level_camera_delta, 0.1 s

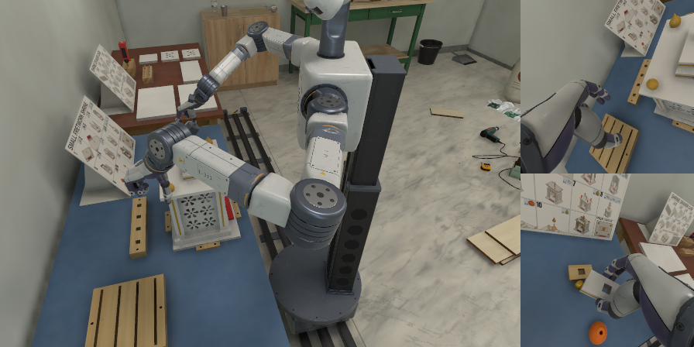R -329 749 1261, -6 99 -13, -93 0 37, 37, tips 15 21 124, 24 73 125, 7 73 125, -10 43 56, -22 42 51. L -278 567 624, 0 100 0, 91 0 -42, 67, tips 15 -6 124, 24 -88 126, 6 -88 125, -10 -40 66, -21 -39 60. Base. Camera 895, -1 63 78, 100 1 0

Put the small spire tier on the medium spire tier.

R510469454500492499485t501520495i499490498m500490497r500500500l500500500 L500500500500500500501t500501500i500500500m500499500r500500500l500500500 B500500500
